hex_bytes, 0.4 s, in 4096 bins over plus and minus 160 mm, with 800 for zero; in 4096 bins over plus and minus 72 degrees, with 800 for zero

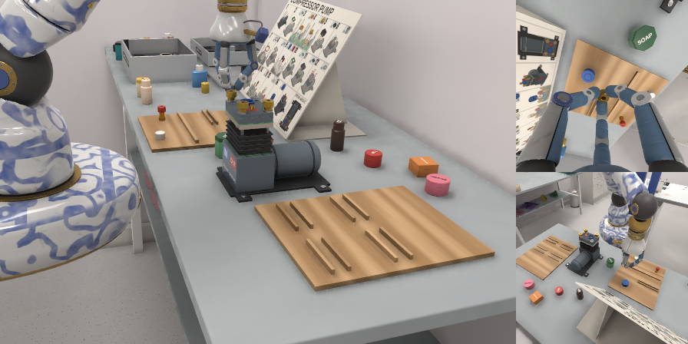R -46 287 1112, 1 100 1, -98 1 -20, 11, tips 0 -11 146, 13 7 146, -13 7 147. Base. Camera 406, 1 40 92, 100 -3 0

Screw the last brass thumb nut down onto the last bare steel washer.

C517C065C80680588BFFF800800800800800800800800800800800800
